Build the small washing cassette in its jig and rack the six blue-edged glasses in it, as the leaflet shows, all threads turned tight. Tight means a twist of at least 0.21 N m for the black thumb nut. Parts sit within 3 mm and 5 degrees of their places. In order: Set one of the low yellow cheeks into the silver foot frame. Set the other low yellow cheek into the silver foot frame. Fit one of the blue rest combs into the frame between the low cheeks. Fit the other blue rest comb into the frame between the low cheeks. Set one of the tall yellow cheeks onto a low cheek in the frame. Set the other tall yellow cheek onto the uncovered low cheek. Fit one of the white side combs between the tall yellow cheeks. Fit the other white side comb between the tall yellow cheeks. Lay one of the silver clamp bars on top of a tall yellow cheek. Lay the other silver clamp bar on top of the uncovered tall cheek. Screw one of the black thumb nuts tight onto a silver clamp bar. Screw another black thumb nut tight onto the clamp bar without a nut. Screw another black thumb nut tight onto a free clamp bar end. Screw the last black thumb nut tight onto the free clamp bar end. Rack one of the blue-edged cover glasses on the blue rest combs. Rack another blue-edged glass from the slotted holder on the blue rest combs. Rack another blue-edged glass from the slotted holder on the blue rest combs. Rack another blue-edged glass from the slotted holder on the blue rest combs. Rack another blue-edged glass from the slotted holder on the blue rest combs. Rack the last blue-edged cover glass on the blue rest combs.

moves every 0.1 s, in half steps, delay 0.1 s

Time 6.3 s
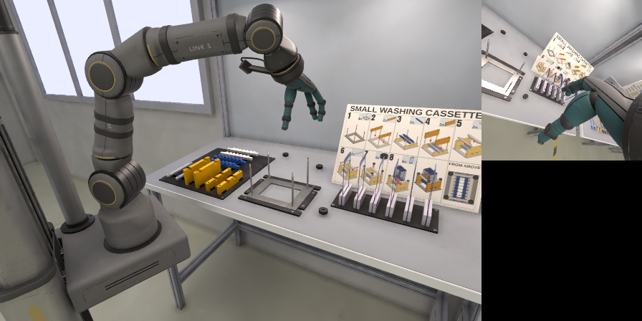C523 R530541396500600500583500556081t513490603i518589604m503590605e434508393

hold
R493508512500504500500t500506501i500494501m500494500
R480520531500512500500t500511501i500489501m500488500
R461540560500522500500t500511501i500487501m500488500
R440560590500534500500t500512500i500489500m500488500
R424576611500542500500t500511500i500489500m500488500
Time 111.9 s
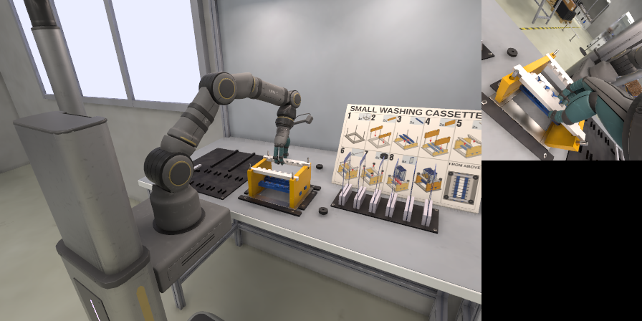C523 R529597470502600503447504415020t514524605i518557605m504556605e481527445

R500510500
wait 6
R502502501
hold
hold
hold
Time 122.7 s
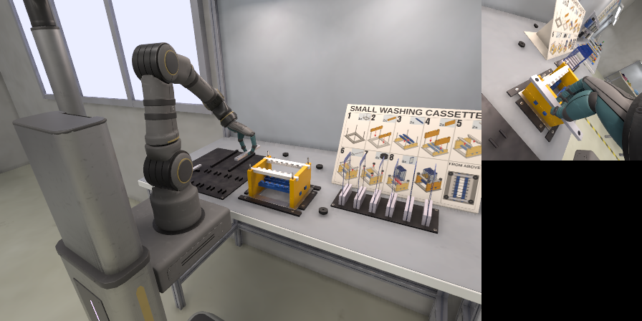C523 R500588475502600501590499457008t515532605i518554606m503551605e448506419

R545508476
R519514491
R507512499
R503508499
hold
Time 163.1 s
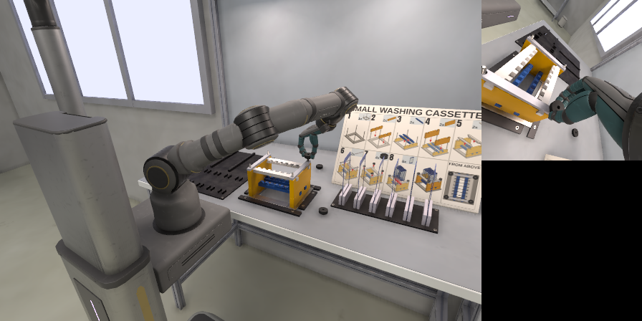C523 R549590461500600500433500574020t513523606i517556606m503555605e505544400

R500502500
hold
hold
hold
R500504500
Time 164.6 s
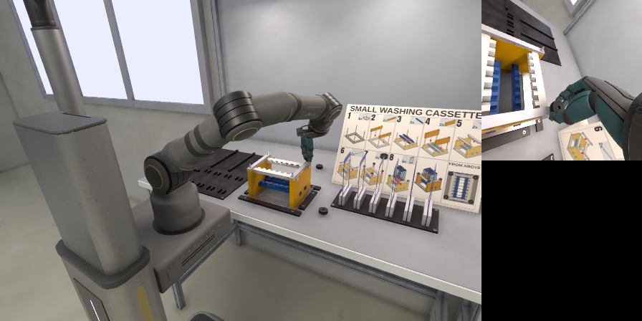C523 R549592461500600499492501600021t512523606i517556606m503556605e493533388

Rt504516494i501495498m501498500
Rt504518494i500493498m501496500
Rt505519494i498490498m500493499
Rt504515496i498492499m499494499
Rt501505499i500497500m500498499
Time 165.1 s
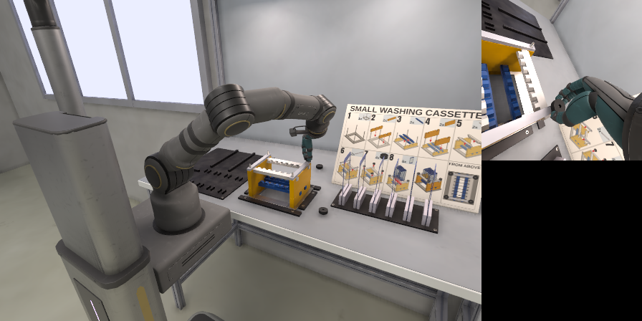C523 R549592461500600500504500600020t511526604i519558605m505558606e491530387

R498500506t500499500i501501500m500501500
R494498524i501502500m501502500
R488496543t500499500i500503500m501503500
R485496550t501499500i500503500m500504500
R485498550t502498499i500506500m500506500
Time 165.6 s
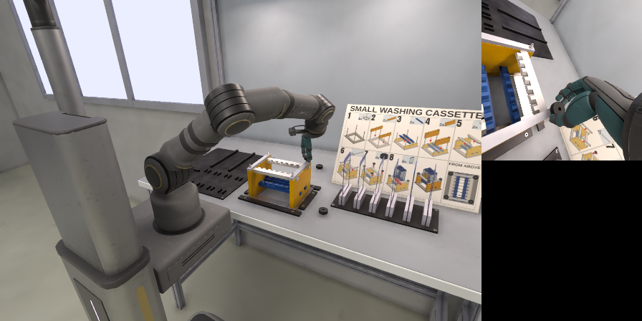C523 R548592463500600500504500600029t510518605i519560606m504560606e491530388

R494500545t503499499i499509500m499508500
R504500541t502503499i499506500m499506499
R517500531t500507499
R525500524t497510499i499500500m500501499
R532500512t493510499
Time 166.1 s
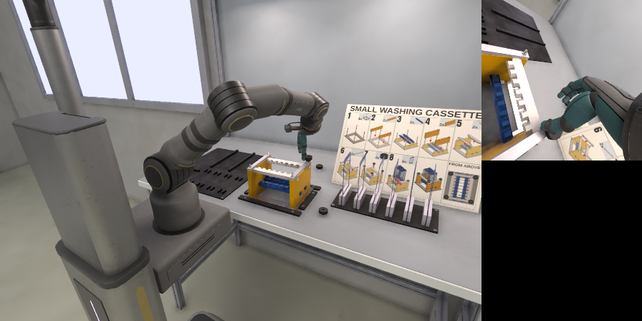C523 R547592470499600500504500600052t519504604i519568606m504568605e493530392

R535500500t492509499
R534500486t490506500
R528502475t488500500
R513502469t487495501
R502504466t489490501
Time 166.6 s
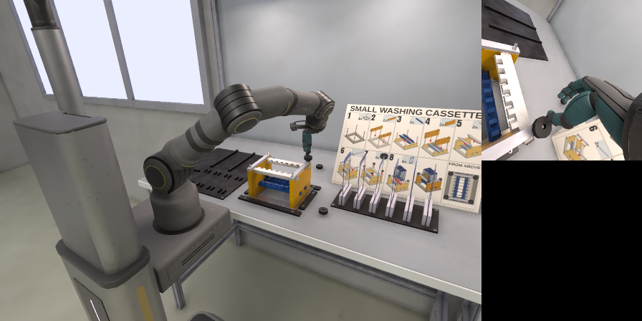C523 R552592471500600500504500600034t516522602i518568606m504568605e495532394

R487502470t493487502
R476502479t499486502
R471500492t502488501
R468500504t505491501
R474500515t508496501
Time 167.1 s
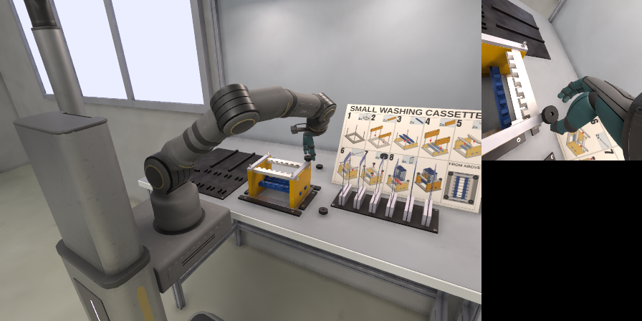C523 R550592466500600500504500600047t503509604i518568606m504568605e493531391

R481498524t508500501
R492500529t509504500
R504500532t508507500
R513500530t505511500
R525500524t501512500
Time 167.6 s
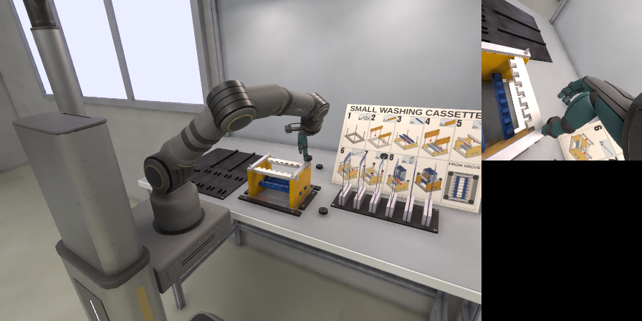C523 R547592469500600500504500600056t515500604i518568606m504568605e492529392

R529500513t497513500
R535500500t495512500
R533500488t491511500
R529502478t489505500
R516502468t489498501
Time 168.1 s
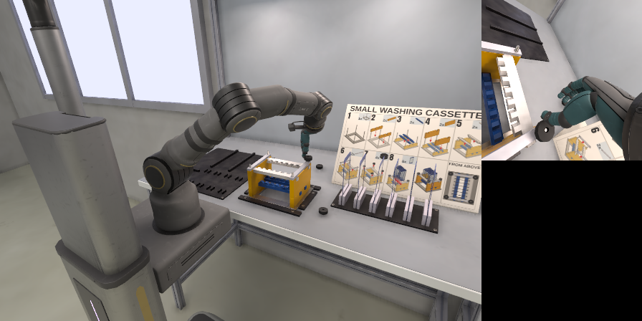C523 R550592472500600500504500600038t524518603i518568606m504568605e495531394

R504504465t487492501
R490504467t488487501
R479506474t491482502
R471504487t497479502
R467502501t502481501
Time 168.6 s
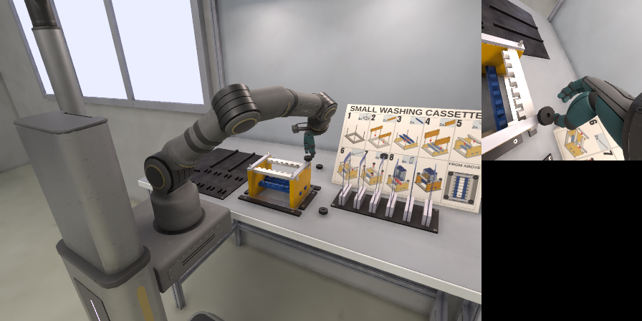C523 R551592467500600500504500600034t504522602i518568606m504568605e494531392

R472500514t506488501
R479500524t509494501
R492500529t511499501
R502500531t512504501
R513500530t509508501
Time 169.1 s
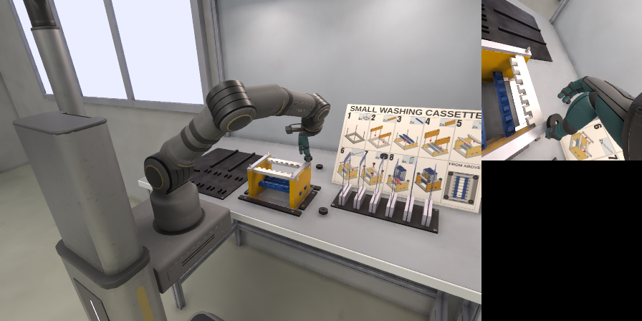C523 R547592468500600500504500600057t508499604i518568606m504568605e492529391

R525500524t504511501
R532500516t499513500
R539500506t494515500
R541502489t489515500
R541502474t487510500
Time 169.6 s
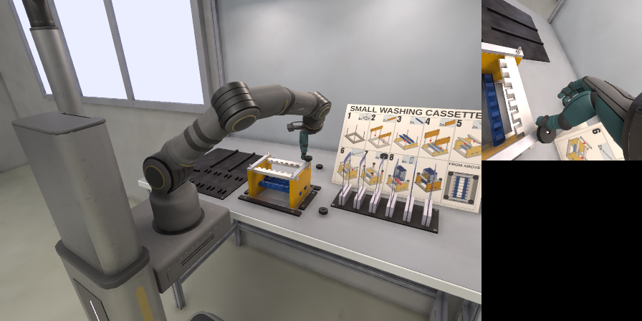C523 R549592472499600500504500600049t528507604i518568606m504568605e495531395

R531502457t485502501
R512502446t488495501e493506466
R485502448t489490501e481496459
R468502458t493489501
R466500472t500493500
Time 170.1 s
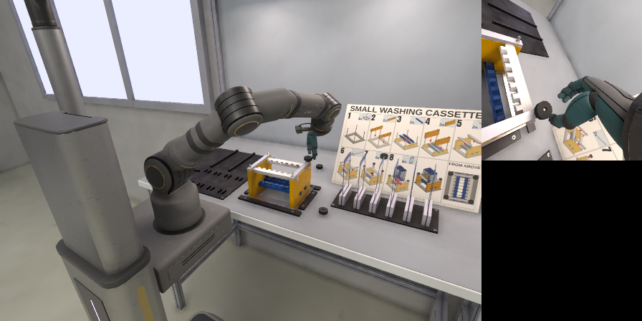C523 R554592465500600500504500600038t510518604i518568606m504568605e495532392

R476500485t504496500
R486500492t505498500
hold
hold
hold
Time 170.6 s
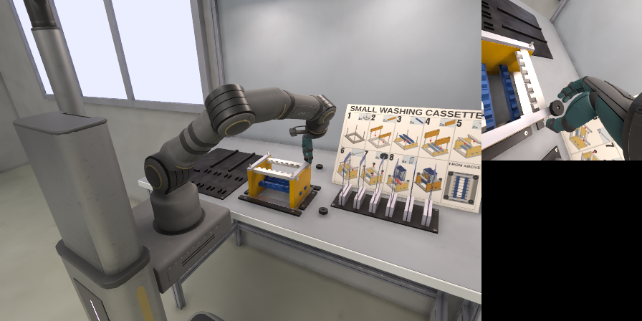C523 R549593462500600500504500600045t512511604i518568606m504568605e491530387

hold
R480500516
R467500532
R478500551
R502500562
R522500555
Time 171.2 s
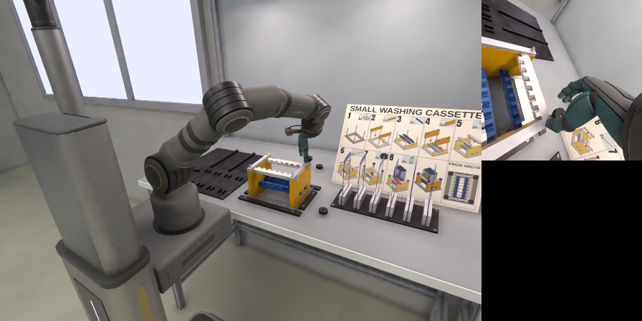C523 R546593465500600500504500600045t512511604i518568606m504568605e490529389

R530500537
R533500519t495506500
R536502502t492509501
R534500491t489510501
R533500479t486512501
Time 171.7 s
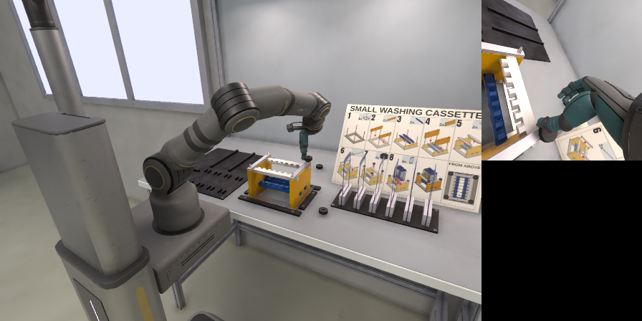C523 R549593471499600500505500600052t526503604i518568606m504568605e494531394

R523502473t482511500
R513502469t478509500
R502504470t475506500
R493504475t473502500
R488504486t472497500
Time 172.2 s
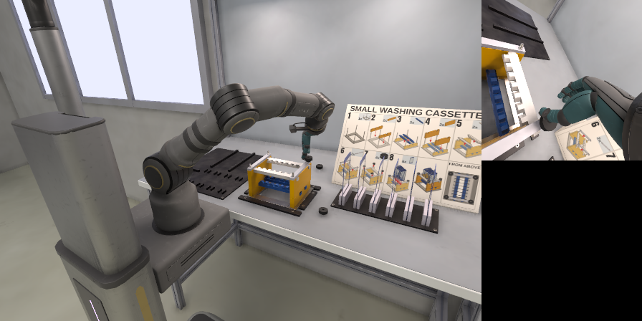C523 R550592468499600500505500600038t530518603i518568606m504568605e494531392

R486504496t472494499
R490502509t473493498
R494502519t473495496
R503502528t476498496
R513502530
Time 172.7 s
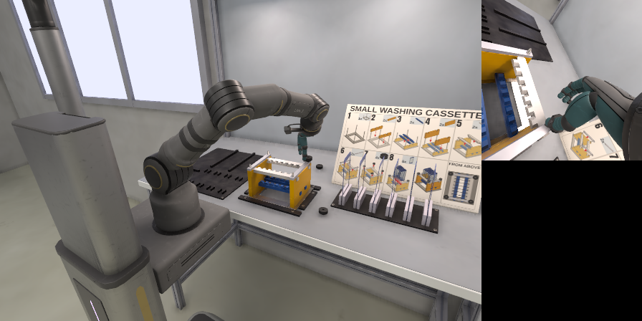C523 R546593467499600500505500600047t512509604i518568606m504568605e491529391

R526502526t482507496
R534502521t483512497
R542502514t484514497
R548502505t484516497
R550504491t483518497
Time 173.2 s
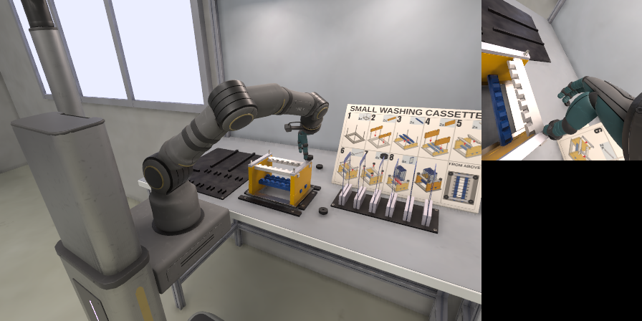C523 R547592471499600499505501600055t512501604i518568606m504568605e494530394

R544504478t484520496
R523502466t493520497
R503500451t509502502
R484500452t515493504
R468500462t515491503
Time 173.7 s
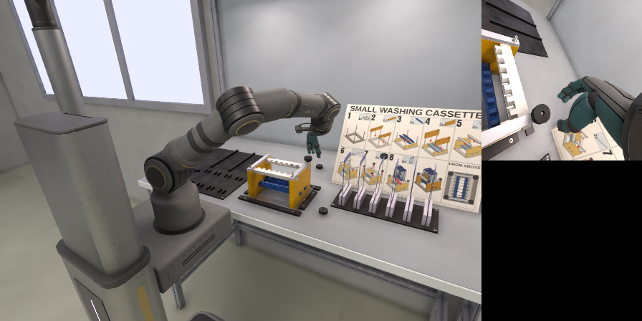C523 R554593467500600500504500600036t497520601i518568606m504568605e496533393

R467500475
R474500485t504497500
hold
R493500497
hold
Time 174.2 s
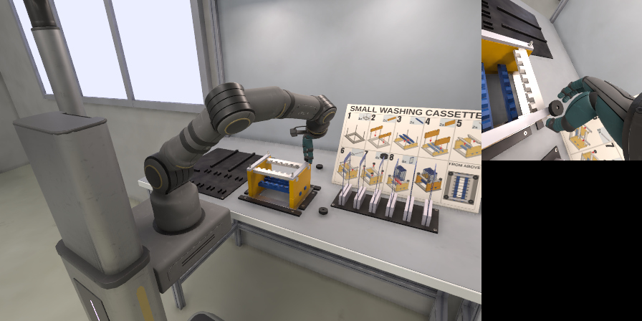C523 R549593462500600500504500600045t512511604i518568606m504568605e491530388

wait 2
R500498500
hold
R499498497
hold
R500498500
hold
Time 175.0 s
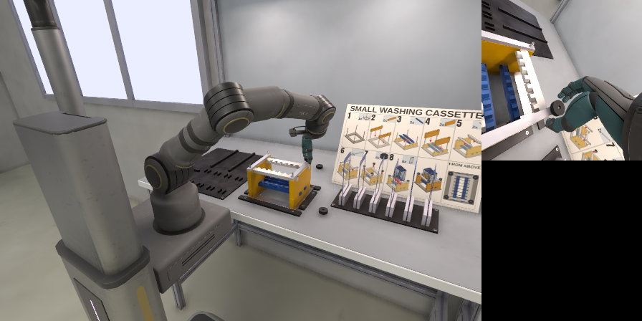C523 R549593461500600500504500600045t512511604i518568606m504568605e490529388

hold
hold
Rt501507500i500494499m500494500
Rt502518501i501490501m499490502
Rt503525497i501482496m500483494
Rt504525495i500482495m500483493
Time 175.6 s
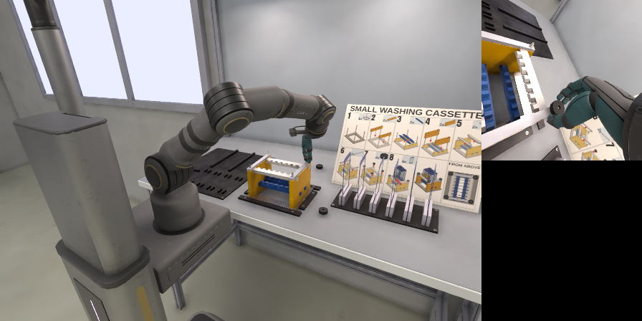C523 R549593461500600500504500600028t513521605i518561606m503561606e490529388

Rt504529490i499482494m501483492
Rt504530488i498483493m501484491
Rt503530488i498483493
Rm500484492
hold
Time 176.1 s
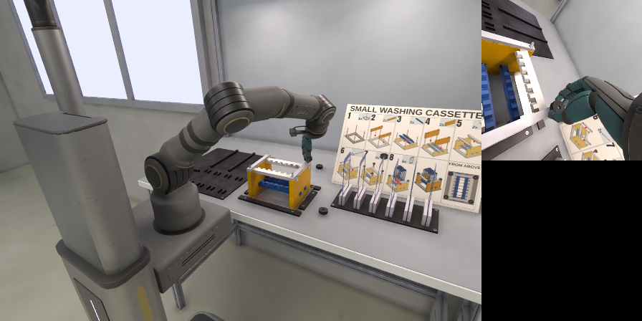C523 R549593461500600500504500600018t516524605i519555604m504555603e491529388

hold
Rm502486493
hold
R498498499
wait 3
R497498501500544500500
R497498501500588500500
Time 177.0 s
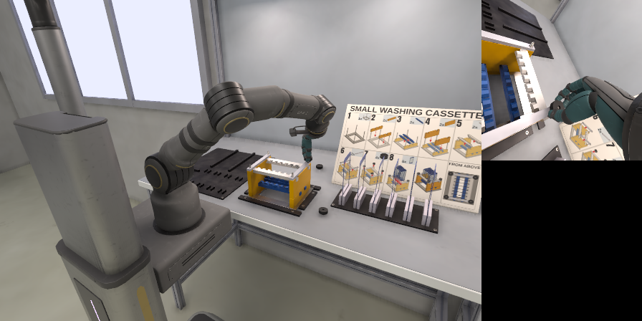C523 R549593461500600500504500600018t516525605i520555604m502555603e490529388

R497500503500626500500
R497502503500640500500
R497502501501634498500
R498500499501624498500
R500498500502614496500
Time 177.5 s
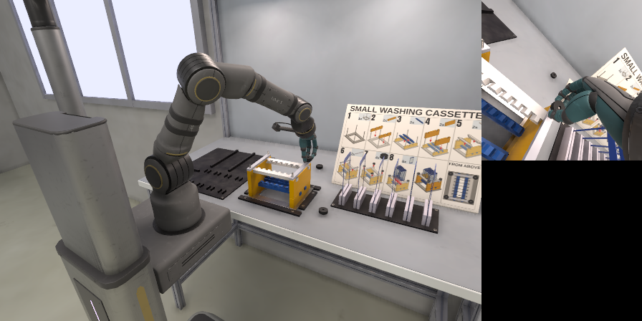C523 R549593462498600498567502574017t515525605i519554604m502555602e475513402

R500498500502610496500
R500498500502608496500
R500498500502614496500
R503498499500626496500e526514546
R503498499498638495500
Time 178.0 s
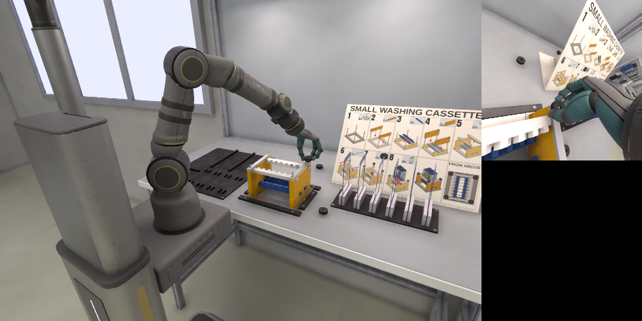C523 R549593462498600500599502510017t516526605i520555604m503556603e466509418

R503498499498646495500
R503498499497650497500
R501498498497650497500
R501498498496650498500t500529488
R501498498496650498500
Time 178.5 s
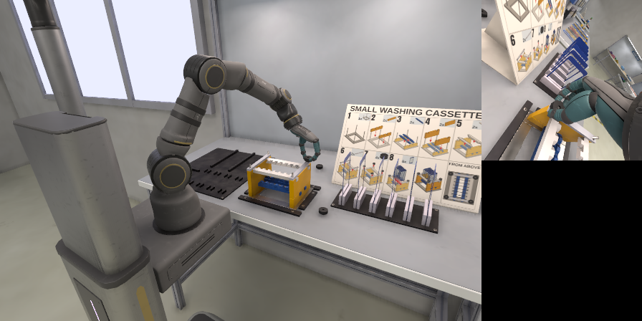C523 R549593462499600502567502426017t517525605i520554604m503555602e477516429

R499498497496630500500
R499498497496588500500
hold
hold
hold
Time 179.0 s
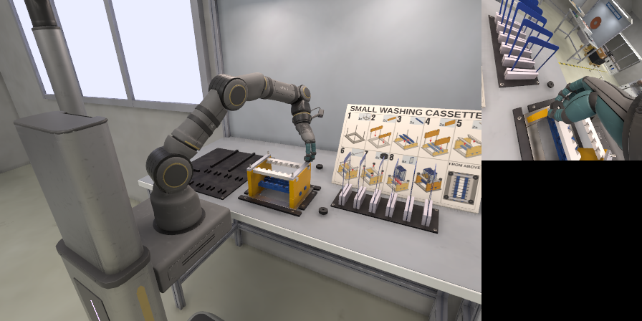C523 R549593462500600500498500400017t517525605i520554604m503555602e488530439

hold
R498498499500500500500
Re505500493
hold
hold
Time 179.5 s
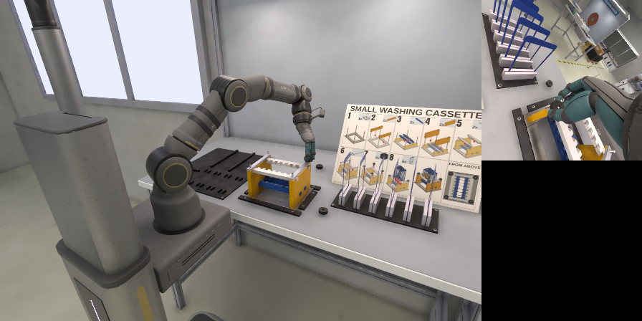C523 R549593462500600500495500400017t517525605i520554604m503555602e489530439

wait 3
Rt499517495i499491497m501492497
Rt500502500i500499500m500499500
Rt500499500i500501500m500501500
Rt500499500i500501500m500502500
Rt499499500i500502500m500502500
Rt499498500i500502500m500502500
Rt498490499i499509501m500509501
Rt496486498i499512501m500511502
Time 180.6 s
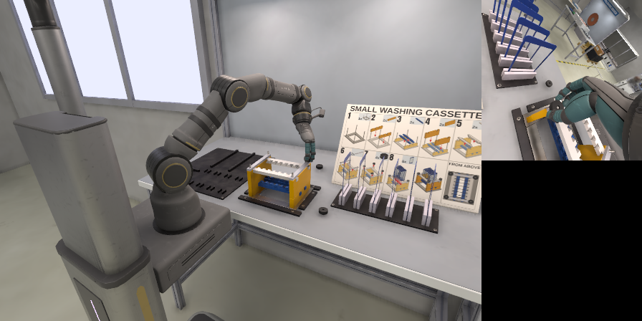C523 R549593462500600500496500400024t517522606i520558604m503558603e489530438

Rt496491499i498509501m501509502
Rt497497499i499503500m501503501
Ri499499500
Rm500499500
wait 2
R502500501500480500500
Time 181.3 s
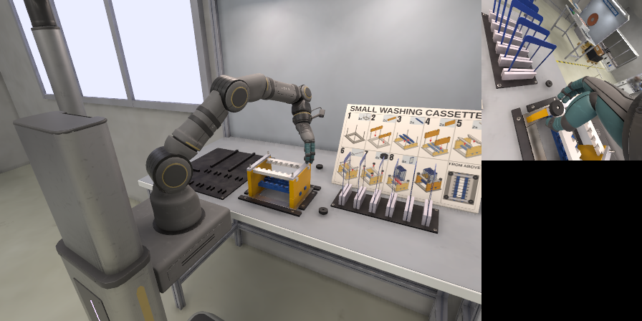C523 R549593462500600500496500400043t513512604i518567605m503567605e489530438

R502500501500440500500
R500498500500398500500
R497498501500370500500
R497498501500358500500
R497498501500354500500
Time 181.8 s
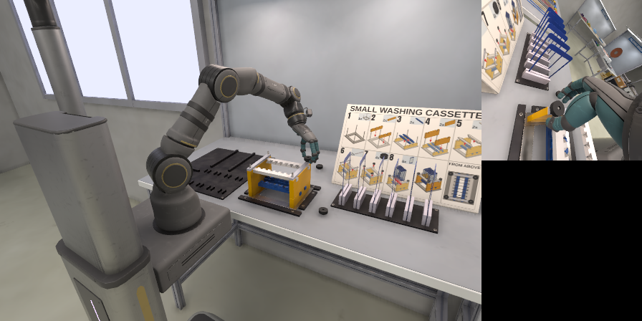C523 R550593462500600500544500410043t513512604i518567605m503567605e483522434

R497498501500352500500
R496500500500352500500
R496500500500356500500
R496500500500368500500
R497500501501378498500e481486444
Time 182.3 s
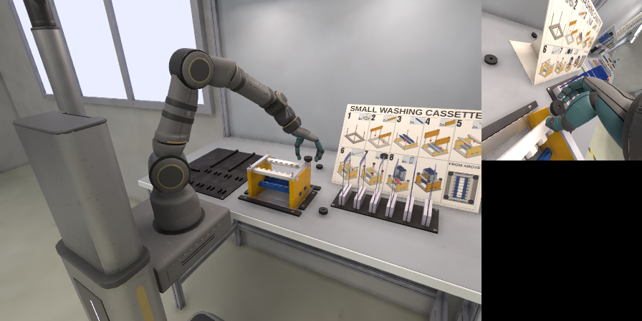C523 R549593462499600500599501486043t513512604i518567605m503567605e468511422

R500500500501386498500
R503498499501392498500
R505496498503392499500
R504496500504384500500
R506492501506370501500
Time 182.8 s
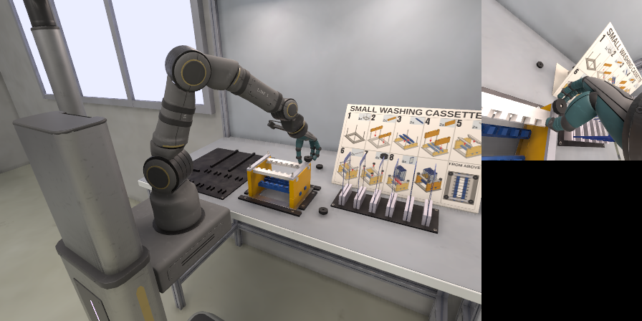C523 R548594461499600497582502557043t513512604i518567605m503567605e468510410

R504488500506360501500
R505488498507354499500
R505490498506352501500
R504496495504352502500
R503500497502352501500
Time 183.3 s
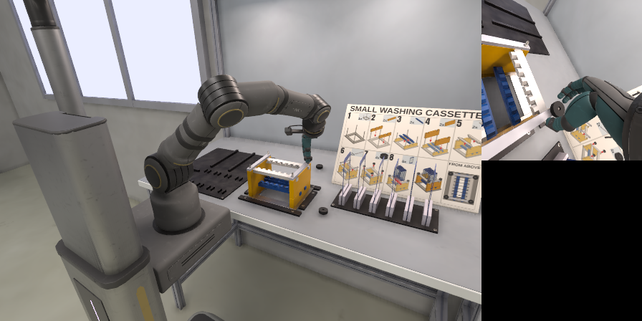C523 R548592462500600499504501600043t513512604i518567605m503567605e488526389

R503504497502358501500
R501504498501392503500
R500504500499434502500
R498502499499470502500
hold
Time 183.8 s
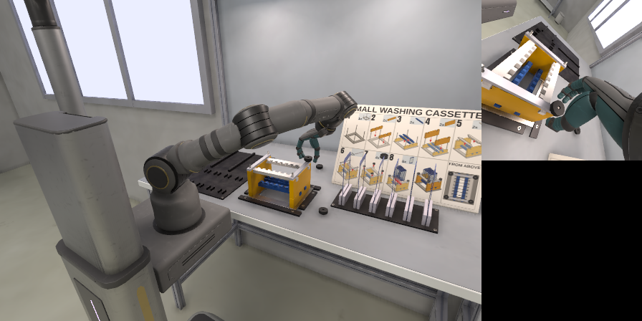C523 R549593461500600500434500575043t513512604i518567605m503567605e504543398

hold
hold
hold
Rt501510500i500489500m500488500
Rt501518501i501489501
Rt503525497i500482496m500483494
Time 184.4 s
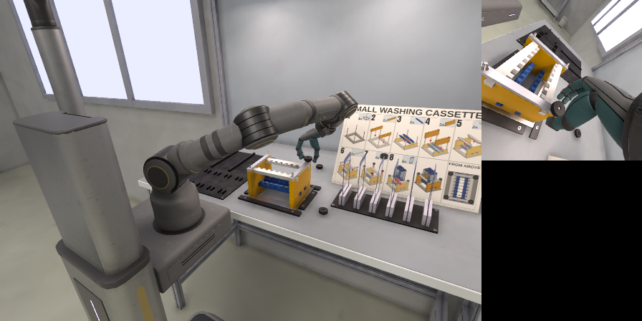C523 R549593461500600500432500574033t513516604i518561606m503561605e504544400

Rt503526494i499482494m501483492
Rt504531488i499482494m501484492
Ri499483493m501484492
Rt502532487
R500498500i498483493m500484491
hold
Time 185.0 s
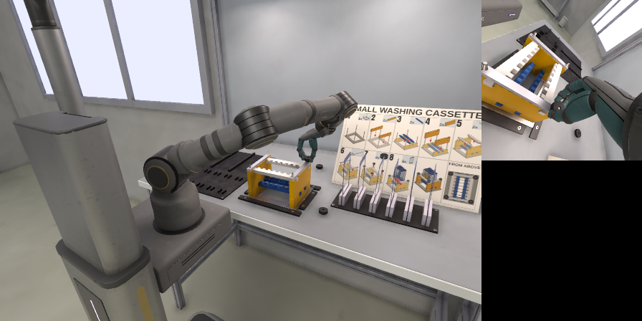C523 R549593461500600500432500574017t515525606i520553604m504555604e504544400

hold
R502498501500544500500e481480459
R501498503500588500500
R501496503501626498500
R499496502503642499500
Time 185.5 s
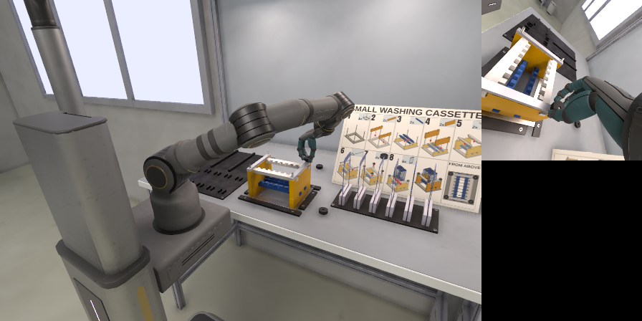C523 R549593461500600499452501588016t516525606i521553604m501554603e502542396

R499498502503648499500
R501498503502650501500
R501500503502650501500
R502502501502648501500
R501502498501636498500
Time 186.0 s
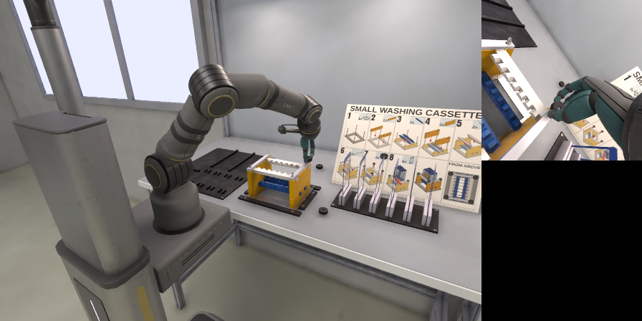C523 R548593462499600498545502589016t516525606i521552604m501554603e483521392

R501500498502624496500
R501498498502614496500
R501498498502608496500
R501498498502606496500
R501498498499612497500
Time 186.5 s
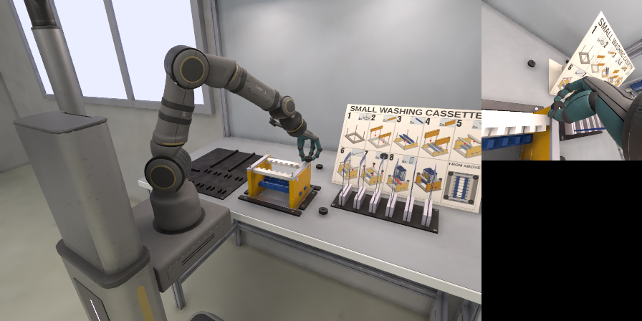C523 R549593462498600500595502530016t516525606i521553604m501554603e467509414

R502498496497626497500e526516546
R503498497497638497500
R502498496495646496500
R502498496495648496500
R502498496496648498500
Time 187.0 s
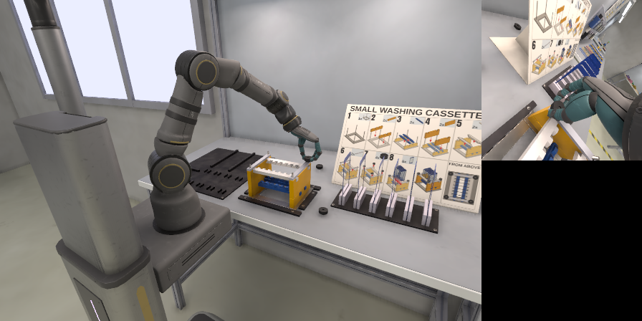C523 R549593462499600501586502448016t517525606i521553605m501554603e471512424

R500498496496648498500
R499498497498648499500
R497498497497628501500
R496498498497586501500
hold
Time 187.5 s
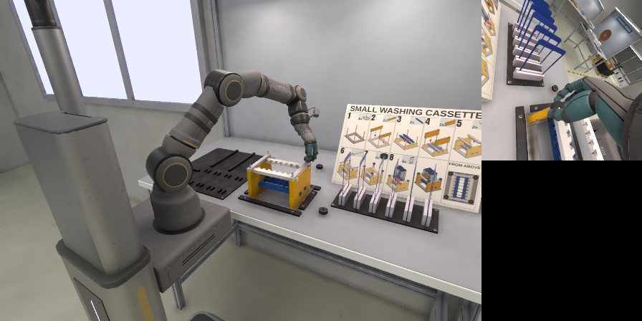C523 R550593462500600501508501400016t517525606i521553604m501554603e485526437

hold
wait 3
Rt499518494i498491497m501492496
Rt500502500i500499500m500499500
Rt500499500i500501500m500501500
R498498499500492500500t500499500i500501500m500502500
